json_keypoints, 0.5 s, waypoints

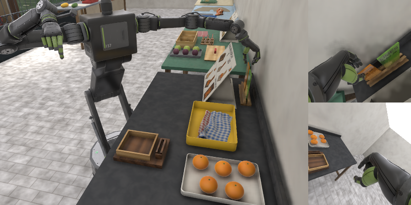R 389 -359 412, 31 -5 -95, 93 -17 32, 15, tips 15 26 124, 15 68 125, 7 43 75, -10 40 66, -22 39 59. L 535 662 202, -2 0 -100, -81 -59 1, 26, tips 15 -27 124, 21 -67 125, 4 -68 126, -12 -68 122, -28 -70 109. Base. Camera 1339 -525 711, -73 46 -51, 54 84 -2
{"right": {"points": [351.5, -353.1, 526.1, 373.0, -356.5, 406.8, 405.6, -362.5, 417.9], "thumb": [15.0, 25.9, 124.3], "index": [15.4, 68.4, 125.4], "middle": [6.6, 43.2, 74.5], "ring": [-9.6, 40.0, 66.2], "little": [-21.6, 38.9, 59.4]}, "left": {"points": [536.6, 661.1, 321.5, 516.2, 648.1, 201.8, 553.3, 674.9, 201.3], "thumb": [14.9, -26.6, 124.5], "index": [20.9, -66.9, 125.2], "middle": [4.1, -67.7, 125.8], "ring": [-12.2, -68.1, 121.7], "little": [-27.6, -70.2, 109.3]}, "base": [0.0, 0.0, 0.000]}

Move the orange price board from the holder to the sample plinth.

{"right": {"points": [350.8, -353.4, 526.2, 372.5, -356.6, 406.9, 405.0, -362.6, 418.1], "thumb": [15.0, 25.8, 124.3], "index": [15.0, 67.7, 125.5], "middle": [6.5, 43.3, 74.7], "ring": [-9.7, 40.1, 66.3], "little": [-21.4, 38.8, 59.4]}, "left": {"points": [535.6, 661.3, 275.0, 520.2, 651.9, 155.1, 547.8, 671.8, 154.9], "thumb": [15.0, -32.6, 124.5], "index": [20.9, -61.1, 125.3], "middle": [4.1, -60.4, 125.6], "ring": [-12.2, -62.0, 121.7], "little": [-27.7, -64.1, 109.3]}, "base": [0.0, 0.2, 0.000]}
